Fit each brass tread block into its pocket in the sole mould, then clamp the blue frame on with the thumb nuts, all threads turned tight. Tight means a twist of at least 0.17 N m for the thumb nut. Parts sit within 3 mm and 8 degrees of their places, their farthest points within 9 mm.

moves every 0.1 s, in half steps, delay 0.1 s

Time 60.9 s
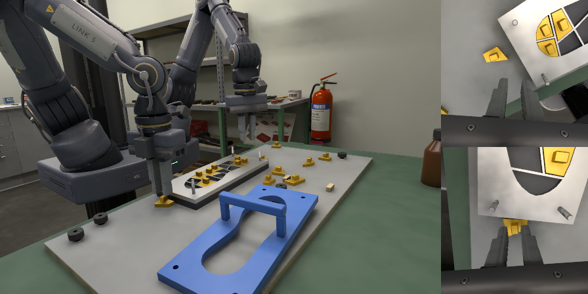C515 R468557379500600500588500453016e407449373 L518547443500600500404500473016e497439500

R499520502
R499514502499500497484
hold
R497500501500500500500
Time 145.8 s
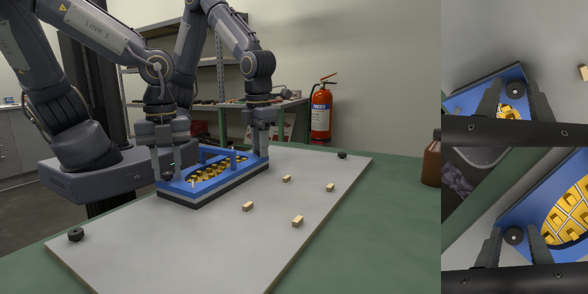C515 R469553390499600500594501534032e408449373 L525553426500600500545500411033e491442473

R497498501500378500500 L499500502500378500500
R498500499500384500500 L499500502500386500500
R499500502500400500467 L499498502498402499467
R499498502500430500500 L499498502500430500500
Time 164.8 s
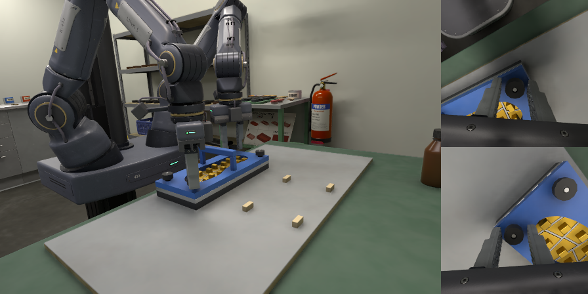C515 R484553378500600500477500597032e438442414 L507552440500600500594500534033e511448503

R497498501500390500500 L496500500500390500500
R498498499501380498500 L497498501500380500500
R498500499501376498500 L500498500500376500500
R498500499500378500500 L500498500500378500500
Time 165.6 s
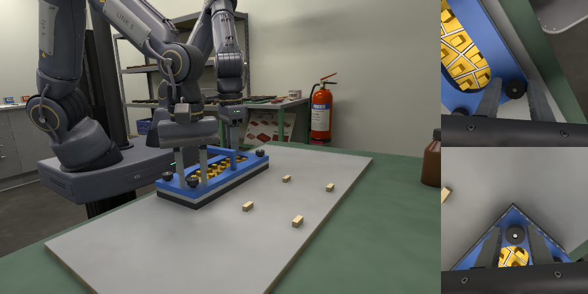C515 R484553378500600500403500474032e429441398 L507553440500600500463500593033e503442498

R497498501500374500500 L497498501502376501500
R497498501500376500500 L497498501502376501500
R499498502500378500500 L500498500500376500500
R499500502500376500500 L500498500500374500500
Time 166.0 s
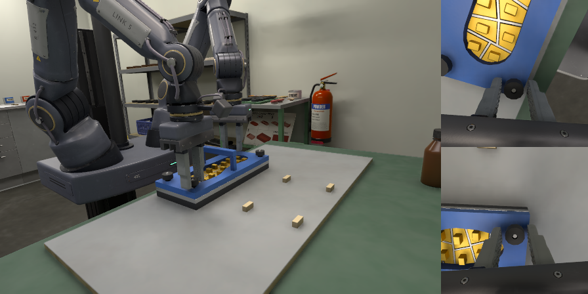C515 R484552378500600500458500409032e426443391 L506553440500600500405500532033e498440496

R499500502498376499500 L499498502500376500500
R498500499498374499500 L497500501500374500500
R497498501500376500500 L497500501500376500500
R497498501500376500500 L499500502500376500500
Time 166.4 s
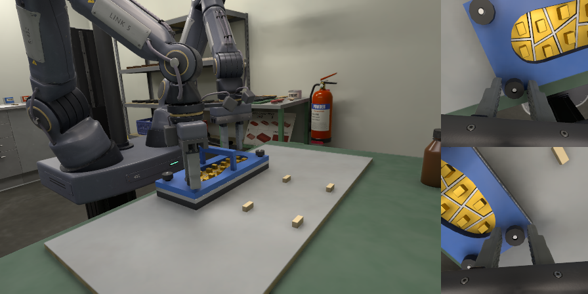C515 R484553378500600500543500410032e423445385 L507553440500600500415500447033e494438493

R499498502500374500500 L499498502500374500500
R499500502500374500500 L497498501500374500500
R499500502500376500500 L498498499500376500500
R497500501498374499500 L500500500500374500500
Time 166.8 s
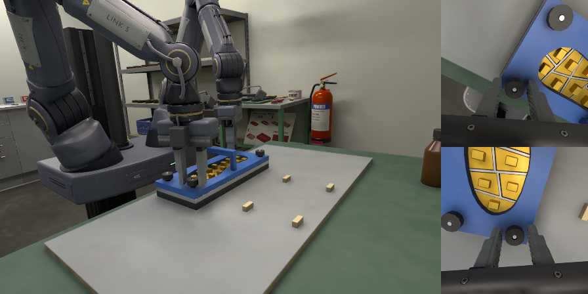C515 R484552378500600500597500475032e420448378 L507553440500600500486500401033e489436490

R500498500498376499500 L499500502500376500500
R499498502500376500500 L499498502500378500500
R499498502500376500500 L499498502500376500500
R497500501500384500500 L499498502500382500500
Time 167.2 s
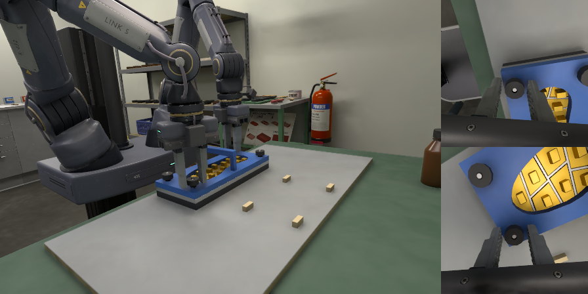C515 R484552378500600500581500558032e418451373 L507553440500600500567500426033e483435485

R497500501500400500467 L497500501500402500467
R500498500500432500500 L499500502500434500500
R499498502500468500500 L499500502500468500500
hold
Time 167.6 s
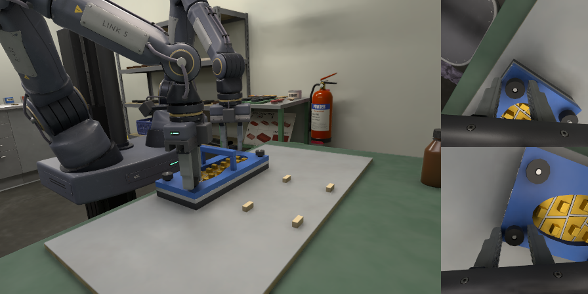C515 R484553378500600500524500597032e416455368 L507553440500600500599500487033e477434481

hold
hold
hold
R499500502500522500500 L497498501500522500500
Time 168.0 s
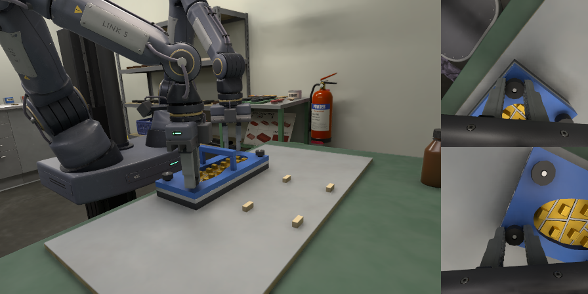C515 R484553378500600500520500598023e416455368 L507553440500600500600500491022e477434481

R499500502500556500500 L497498501500556500500
R499500502500588500500 L497498501500588500500
R499500502500608500500 L497498501500610500500
R499500502500622500500 L497498501498622499500
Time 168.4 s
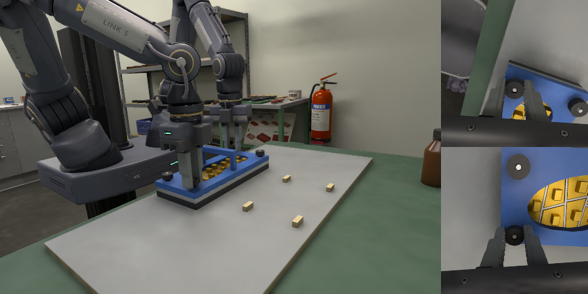C515 R484553378500600500560500580023e417453370 L507553440500600500587500450022e480435483

R499500502500624500500 L497498501498624499500
R499500502500624500500 L497498501498626499500
R499500502500622500500 L497498501498624499500
R499500502500624500500 L497498501500624500500
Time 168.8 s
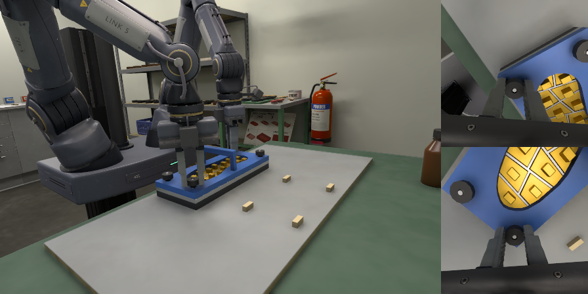C515 R484553378500600500600500505023e419449376 L507553440500600500517500401022e486435487

R499500502500626500500 L497498501500626500500
R499500502500626500500 L497498501499626502500
R499500502500626500500 L497498501499626502500
R499500502500626500500 L497498501500626500500
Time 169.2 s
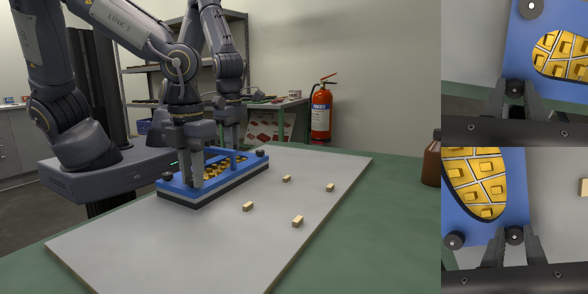C515 R484553378500600500567500426023e422446382 L507553440500600500434501425022e491437491

R499500502500622500500 L498498499500624500500
R499500502500626500500 L498498499499626502500
R499500502501626498500 L498498499500626500500
R499500502501626498500 L497498501500624500500
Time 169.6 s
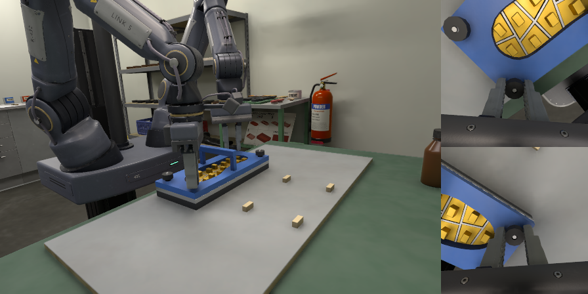C515 R484553378500600500486500401023e424444388 L507553440500600500400500502022e496439494

R499500502500624500500 L497498501500622500500
R498500504500624500500 L497498501500624500500
R498500504501622498500 L497498501500624500500
R498500504501622498500 L497498501500624500500
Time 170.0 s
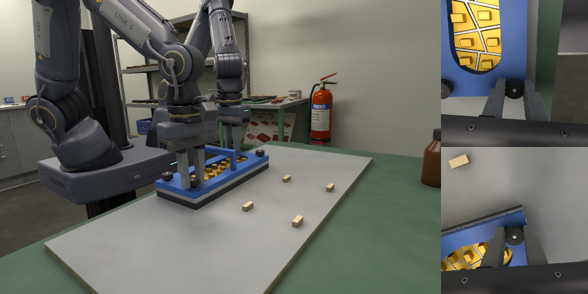C515 R484553378500600500415500447023e428442395 L507553440500600500437500578022e501441497

R498500504500626500500 L497498501500626500500
R498500504500626500500 L497498501500626500500
R498500504501624498500 L497498501500624500500
R499500502501624498500 L497498501500626500500
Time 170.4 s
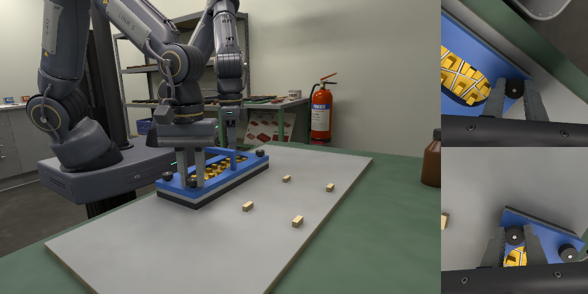C515 R484553378500600500405500532023e431441402 L507553440500600500521500598022e505443500

R499500502500624500500 L497498501501624498500
R499500502500614500500 L497498501501614498500
R499500502498602499500 L497498501500602500500
R499500502498570499500 L497498501500570500500
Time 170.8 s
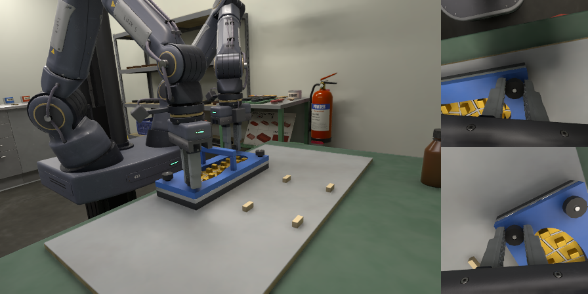C515 R484553378500600500460500592023e436441411 L507553440500600500586500550022e510447502

R499498502500534500500 L497498501500534500500
hold
hold
R499498502500498500510 L497498501500498500511
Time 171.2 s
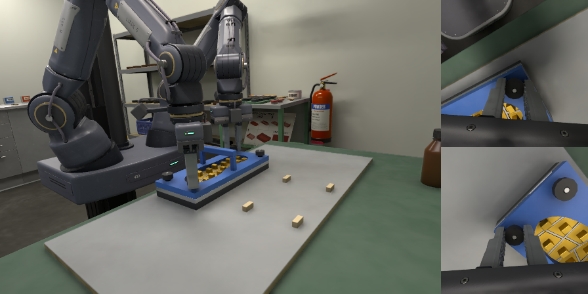C515 R484553378500600500482500598023e438442414 L507553440500600500596500529022e512448503

hold
hold
hold
hold
